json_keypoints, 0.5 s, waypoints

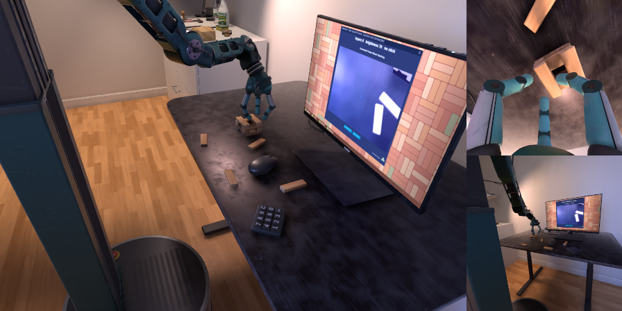R 543 161 804, 1 0 -100, -54 84 0, 46, tips 0 -31 152, 28 16 153, -27 15 152. Base. Camera 82 -748 1282, 31 78 -55, 93 -37 0
{"arm": {"points": [541.5, 160.4, 923.7, 560.4, 133.1, 803.8, 524.7, 188.5, 803.7], "thumb": [0.0, -30.8, 152.3], "index": [27.8, 16.0, 152.8], "middle": [-26.8, 15.4, 152.2]}, "base": [0.0, 0.0, 0.000]}

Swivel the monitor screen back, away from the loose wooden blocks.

{"arm": {"points": [512.9, 112.0, 1030.5, 580.6, 104.1, 926.4, 543.8, 158.9, 919.4], "thumb": [0.0, -31.1, 152.3], "index": [27.7, 15.8, 152.8], "middle": [-27.3, 15.5, 152.3]}}
